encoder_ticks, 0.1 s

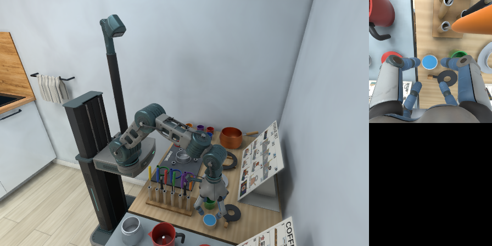R joints 55 -43 33 80 -1 66 -59, 597 -235 960, 1 0 -100, 69 73 1, 72, tips 0 -46 158, 45 0 158, 0 46 158, -46 0 158. Torso joints 592. Base. Camera 656 -794 1671, -26 83 -49, 95 30 0
2677,1563,2425,2963,2042,2795,1377,72,0,-46,158,45,0,158,0,46,158,-46,0,158,592,0,0,2048

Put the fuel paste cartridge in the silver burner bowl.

2677,1566,2459,2975,2048,2758,1367,72,0,-45,158,46,0,158,0,45,158,-46,0,158,592,0,0,2048
